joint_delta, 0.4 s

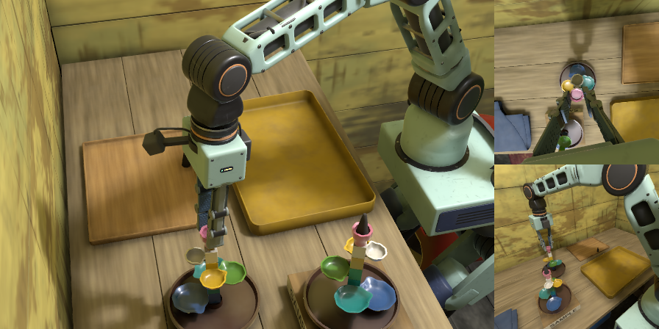R joints -27 26 -2 74 0 75 15, 536 243 1002, 7 2 -100, 18 -98 -1, 29. Torso joints 228. Base. Camera 640 933 1746, -17 -73 -66, -97 23 0

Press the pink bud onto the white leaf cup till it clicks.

R500506500520500476501471 B500500500
